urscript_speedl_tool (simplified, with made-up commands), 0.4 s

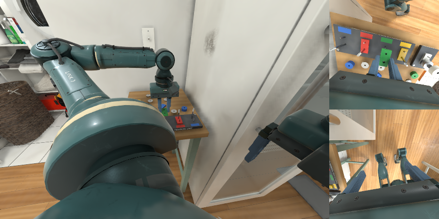R 205 211 72, 0 100 0, 43 0 -90, 110. L -2 290 398, 0 100 0, -99 0 -14, 25. Base. Head 65 36. Camera 379, 0 59 81, 100 0 0

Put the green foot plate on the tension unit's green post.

right: speedl(in_tool([0.000, 0.000, 0.000, 0.00, 0.00, 0.00]), a=5)
right: rq_move(0)
left: speedl(in_tool([0.000, 0.000, 0.010, 0.00, 0.00, 0.00]), a=5)
left: rq_move(214)
set_base([0.000, 0.000, 0.000])
set_head([0.00, 0.00])
